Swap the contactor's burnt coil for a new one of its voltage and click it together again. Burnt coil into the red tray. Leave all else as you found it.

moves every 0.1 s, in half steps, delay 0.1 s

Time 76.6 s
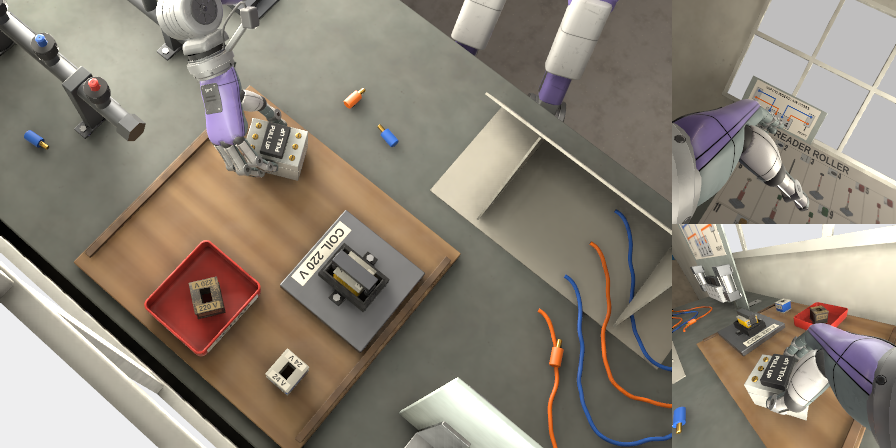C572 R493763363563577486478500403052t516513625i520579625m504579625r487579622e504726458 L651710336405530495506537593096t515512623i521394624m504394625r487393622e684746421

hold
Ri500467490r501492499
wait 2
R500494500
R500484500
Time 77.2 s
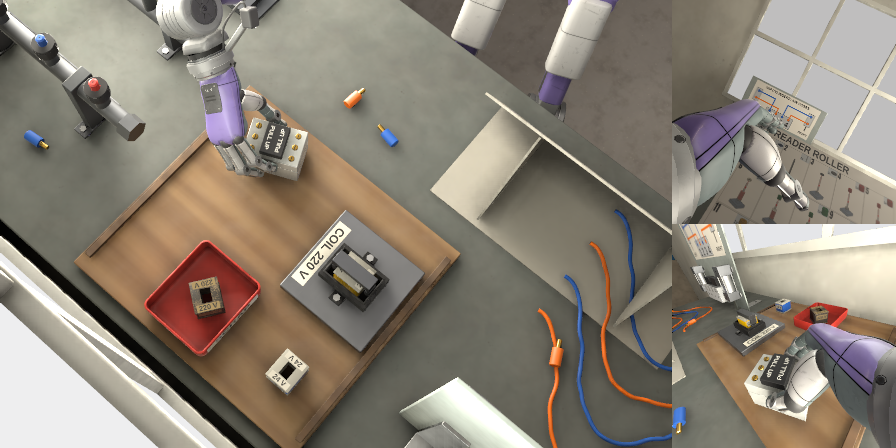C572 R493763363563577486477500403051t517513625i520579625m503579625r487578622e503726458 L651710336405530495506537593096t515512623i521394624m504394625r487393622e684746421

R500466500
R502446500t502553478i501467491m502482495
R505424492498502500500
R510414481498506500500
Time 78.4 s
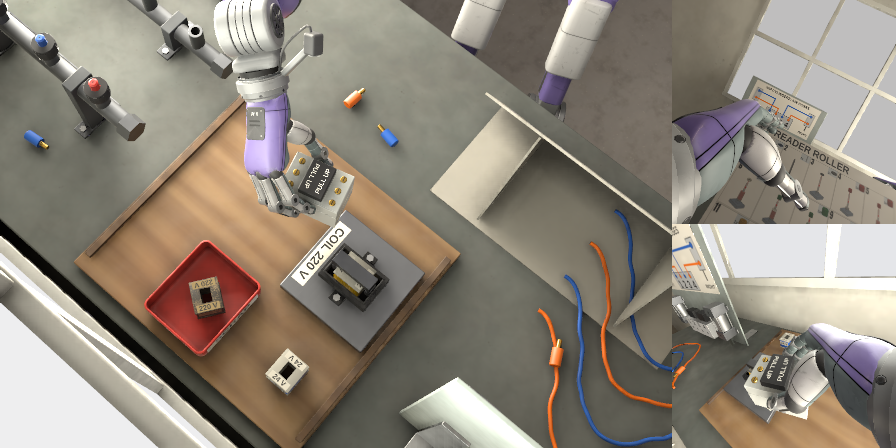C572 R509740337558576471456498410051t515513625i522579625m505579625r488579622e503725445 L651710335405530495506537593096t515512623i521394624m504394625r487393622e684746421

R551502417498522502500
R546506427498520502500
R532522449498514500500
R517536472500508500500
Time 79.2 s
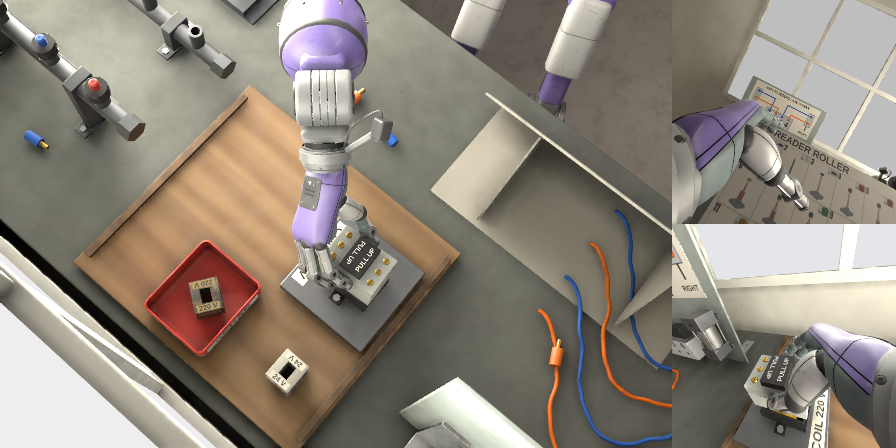C572 R521748315551576459440497420051t515513625i522579625m505579625r488579622e515732428 L651710336405530495506537593096t515512623i521394624m504394625r487393622e684746421

R500512502
R500504502
hold
hold
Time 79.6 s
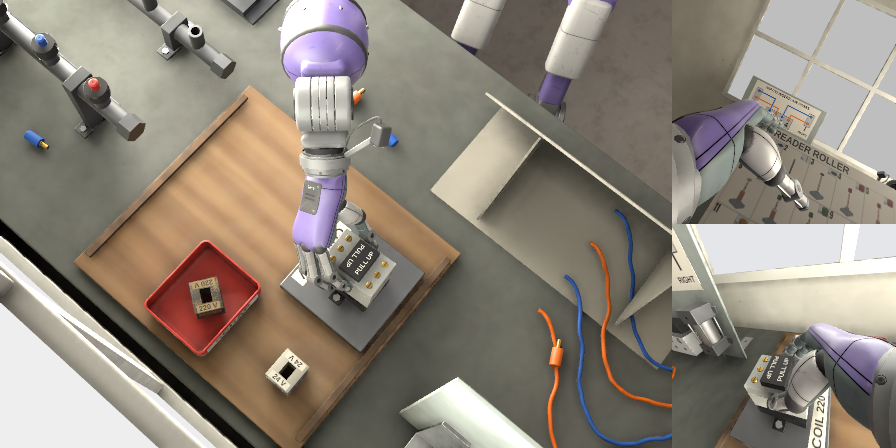C572 R521752315551576459440497420051t515513625i522579625m505579625r488579622e516732428 L651710336405530495506537593096t515512623i521394624m504394625r487393622e684746421

hold
hold
R500498500
hold
R500498500t505554478i498468491m500482496r500491498
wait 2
R499504492512506497500
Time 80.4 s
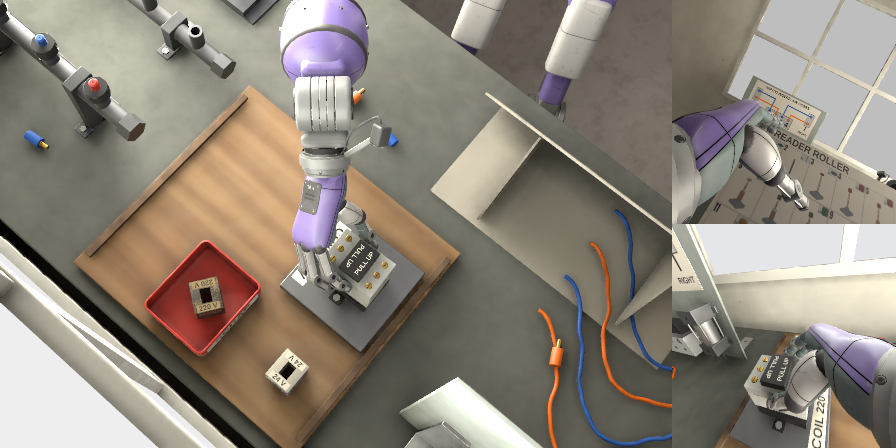C572 R521751315551576459440497420051t516513625i522579625m505579625r488579621e516732428 L651710336405530495506537593096t515512623i521394624m504394625r487393622e684746421

R500508486525510497500
R499506488520508498500
R500506498508504499500
R499506506
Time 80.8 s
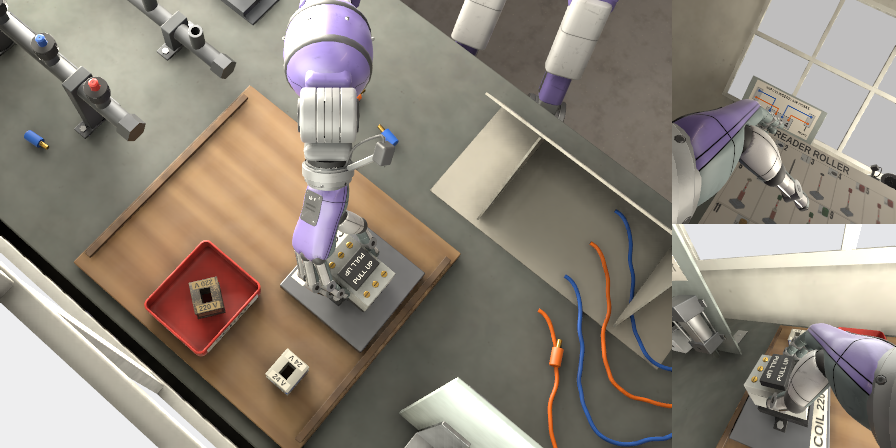C572 R521753313550580466436507423051t516513625i522579625m505579625r488579621e517730423 L651710335405530495506537593096t515512623i521394624m504394625r487393622e684746421

R499502508
R499502508496500502500
R501504506492500501500
R501504506490500501500
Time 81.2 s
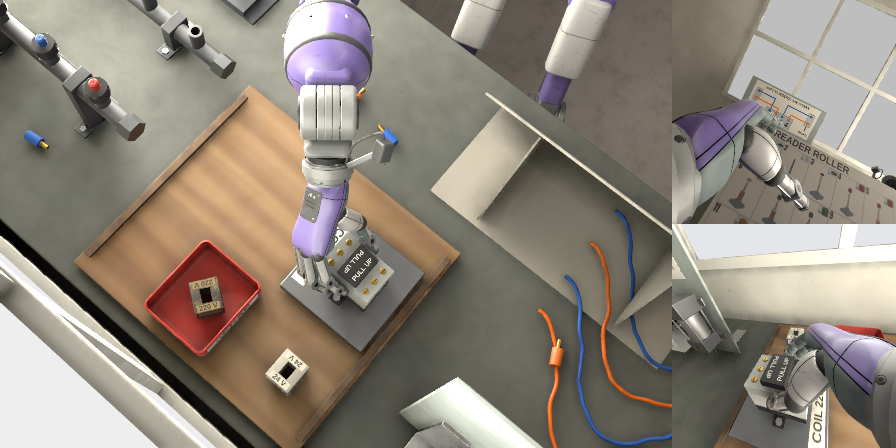C572 R521754315550579464436506423051t516513625i522579625m505579625r488579621e517731424 L651710335405530495506537593096t515512623i521394624m504394625r487393622e684746421

R502504504490500501500
R500504502
hold
hold
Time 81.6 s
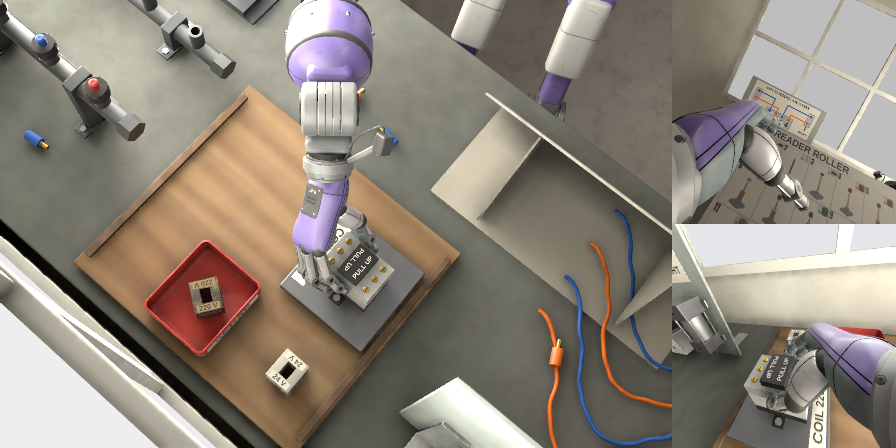C572 R521755315549577460436501423051t516513625i522579625m505579625r488579621e518733427 L651710336405530495506537593096t515512623i521394624m504394625r487393622e684746421

hold
R500504500
R500508500
R500512500
R500518500
R500522500
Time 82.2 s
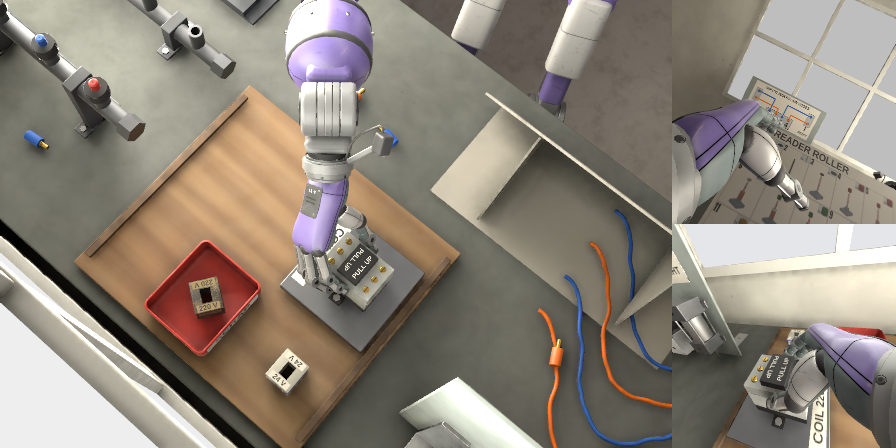C572 R521755315550577459436501423051t516513625i522579625m505579625r488579621e518733427 L651710336405530495506537593096t515512623i521394624m504394625r487393622e684746421

R502524500
R502524500
hold
hold
R502528500
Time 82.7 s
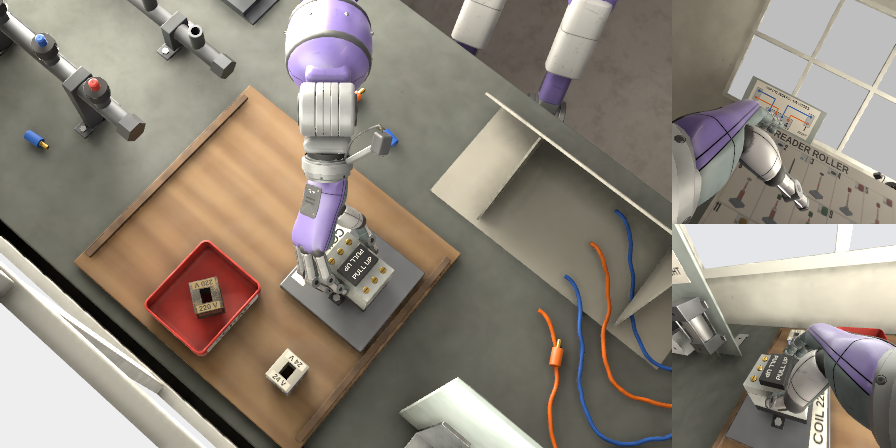C572 R521755315550576459436500423051t518513625i522579625m505579625r488578621e518733428 L651710336405530495506537593096t515512623i521394624m504394625r487393622e684746421

R502532500
R502532500
R502532498
hold
hold
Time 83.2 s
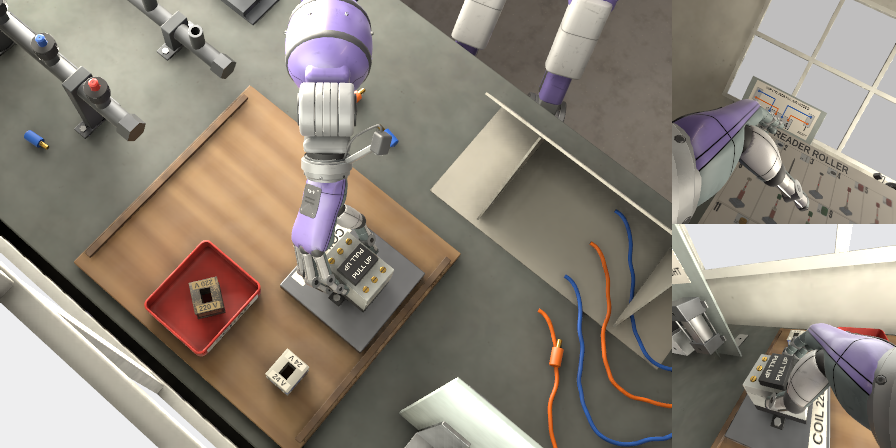C572 R521755315550576458437499423051t518512624i523578625m505578625r488578621e518734428 L651710336405530495506537593096t515512623i521394624m504394625r487393622e684746421

R502522500
R502512500
R502504498
R502496500
R502494500
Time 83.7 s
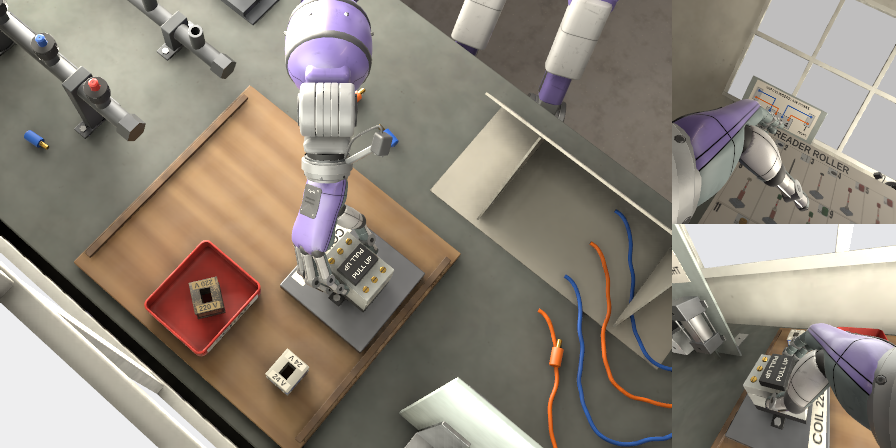C572 R521755315550577459436500423051t517512624i522578625m505578625r488578621e518734428 L651710336405530495506537593096t515512623i521394624m504394625r487393622e684746421

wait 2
R502498500t504543487i499476494m500487496r500494499
R502500500t501516498i499492499m500495499r500498500
Rt500499500i500501500m500501500r500501500
Rt500499500i500501500m500501500r500501500
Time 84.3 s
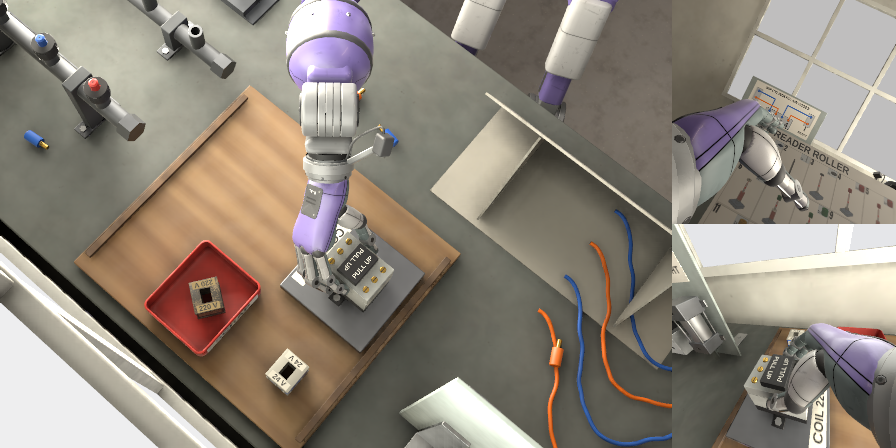C572 R521755315549577460436501423052t516512624i522579625m505579625r488579621e518733427 L651710335405530495506537593096t515512623i521394624m504394625r487393622e684746421

Rt500499500i501501500m500502500r500502500
R500498502t501499500i500502500m500502500r500502500
R491484507t501495499i500505500m500505500r500505500
R480466518t500492500i500511500m500510500r500510500
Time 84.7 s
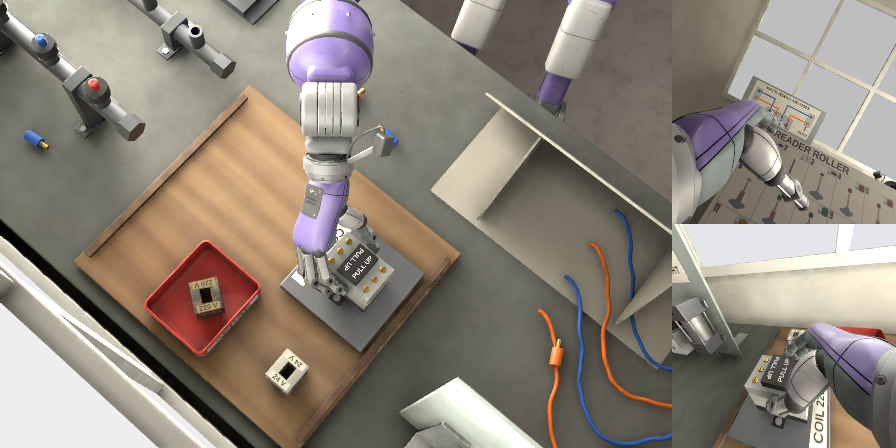C572 R521755315550577460436501423058t515509624i522581625m505582625r488581622e518733427 L651710336405530495506537593096t515512623i521394624m504394625r487393622e684746421

R466448535t499490500i500515500m500514500r500515500
R456440550t499490500i499514500m500514500r500514500
R451440565500500502500t500494500i499506500m499507500r500508500
R450448575502500504500t500498500i499500500m499501500r500501500
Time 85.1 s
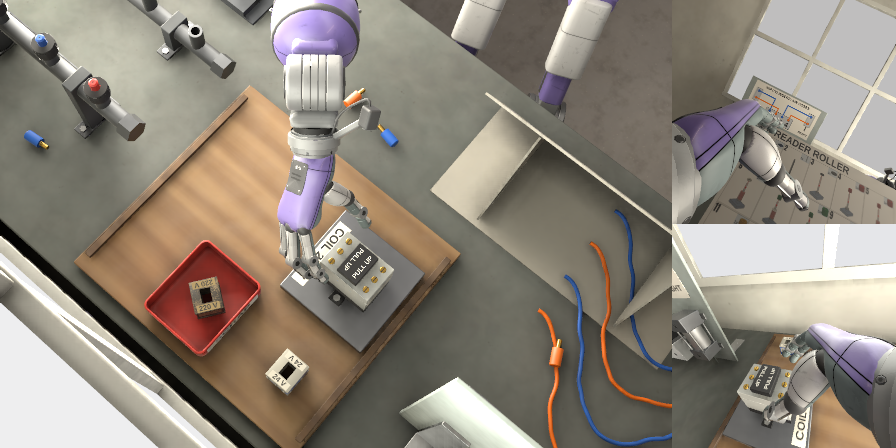C572 R515745321549577460436501423083t515499624i522597626m505596626r488596622e512731432 L651710335405530495506537593096t515512623i521394624m504394625r487393622e684746421

R451454577
R454460571502500502500
R466470553
R478480536
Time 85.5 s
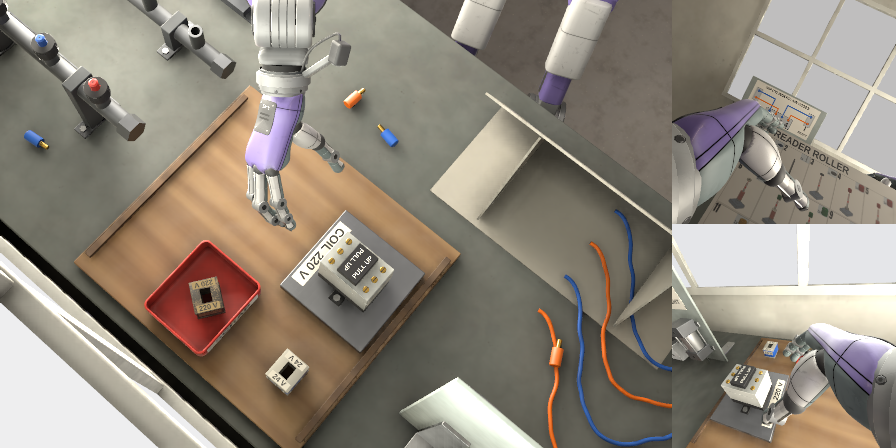C572 R505735337547578460435500424086t515496624i521597626m504597626r488598622e504726445 L651710336405530495506537593096t515512623i521394624m504394625r487393622e684746421

R490490517
hold
R500500500
hold
hold
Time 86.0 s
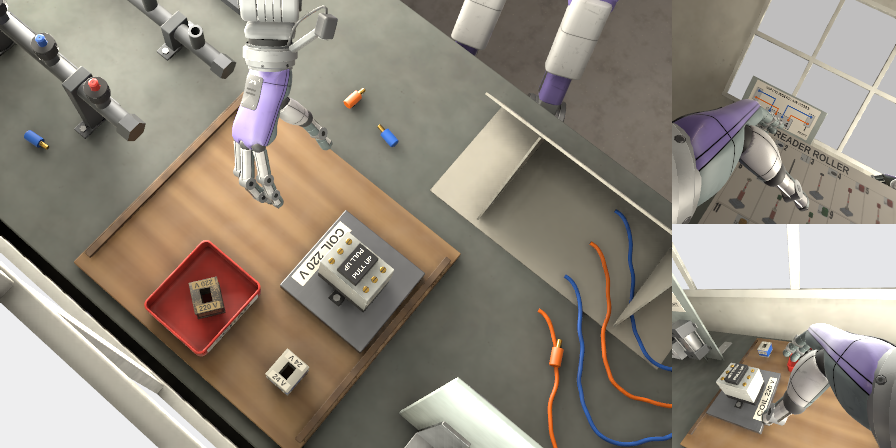C572 R502732342547579460436500423086t515496624i521597626m504597626r488597622e502724449 L651710336405530495506537593096t515512623i521394624m504394625r487393622e684746421

hold
R498502500
hold
hold
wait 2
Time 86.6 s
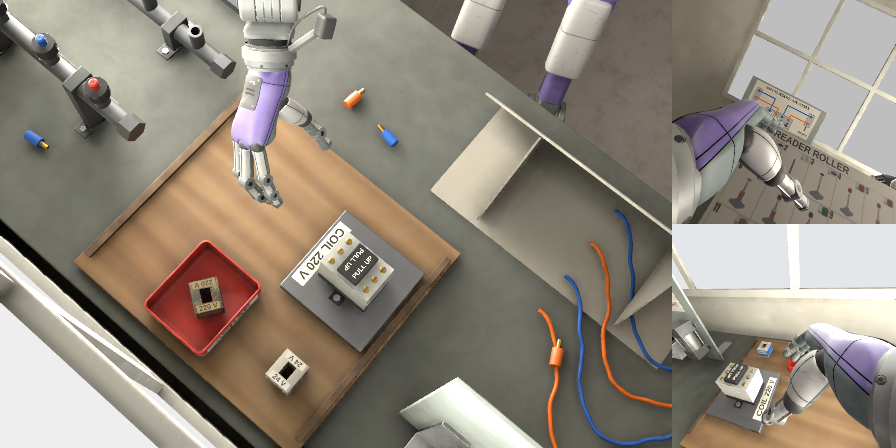C572 R502732342547579460436500423086t515496624i521597626m504597626r488597622e502724449 L651710336405530495506537593096t515512623i521394624m504394625r487393622e684746421

hold
hold
hold
hold
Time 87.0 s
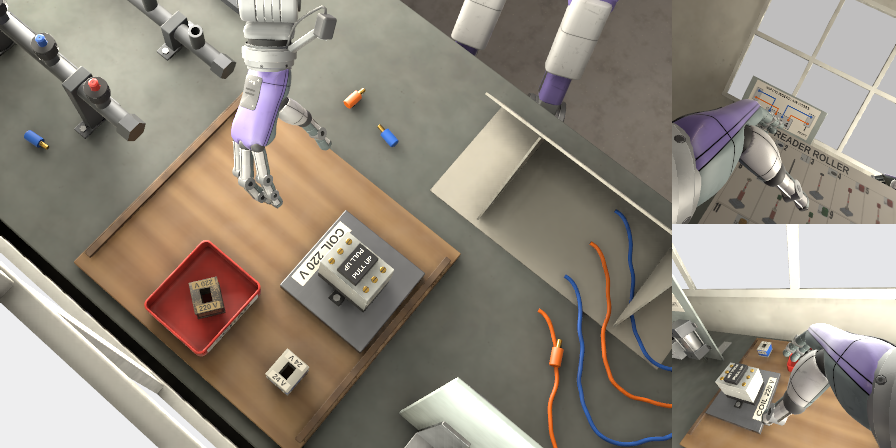C572 R502732342547579460436500423086t515496624i521597626m504597626r488597622e502724449 L651710336405530495506537593096t515512623i521394624m504394625r487393622e684746421

done
